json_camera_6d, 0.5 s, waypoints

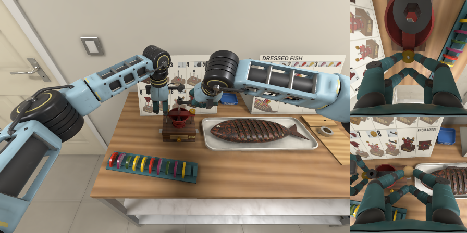R 102 -58 533, 0 19 98, 100 0 0, 14, tips 18 -15 129, 19 15 130, -19 5 126, -19 -5 126. L -57 -25 595, 0 69 73, 2 73 -69, 19, tips 17 17 129, 19 -18 130, -19 -4 130, -19 4 130. Base. Head 0 46. Camera 555, 0 -69 -72
{"right": {"position": [0.102, -0.058, 0.533], "rotation": [-0.003, -0.982, 0.189, 1.000, -0.003, 0.000], "gripper": 0.014, "thumb": [0.018, -0.015, 0.129], "index": [0.019, 0.015, 0.130], "middle": [-0.019, 0.005, 0.126], "ring": [-0.019, -0.005, 0.126]}, "left": {"position": [-0.057, -0.025, 0.595], "rotation": [1.000, -0.013, 0.012, 0.018, 0.725, -0.688], "gripper": 0.019, "thumb": [0.017, 0.017, 0.129], "index": [0.019, -0.018, 0.130], "middle": [-0.019, -0.004, 0.130], "ring": [-0.019, 0.004, 0.130]}, "base": [0.000, 0.000, 0.000], "head": [-0.001, 0.802]}

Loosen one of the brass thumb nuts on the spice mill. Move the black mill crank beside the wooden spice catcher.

{"right": {"position": [0.102, -0.059, 0.532], "rotation": [-0.003, -0.982, 0.188, 1.000, -0.003, -0.001], "gripper": 0.000, "thumb": [0.019, 0.013, 0.112], "index": [0.019, -0.027, 0.098], "middle": [-0.019, -0.027, 0.101], "ring": [-0.019, 0.027, 0.101]}, "left": {"position": [-0.056, -0.021, 0.590], "rotation": [0.931, -0.262, 0.254, 0.365, 0.671, -0.645], "gripper": 0.004, "thumb": [0.019, -0.017, 0.107], "index": [0.019, 0.031, 0.089], "middle": [-0.019, 0.038, 0.084], "ring": [-0.019, -0.038, 0.084]}, "base": [0.000, 0.000, 0.000], "head": [-0.001, 0.802]}
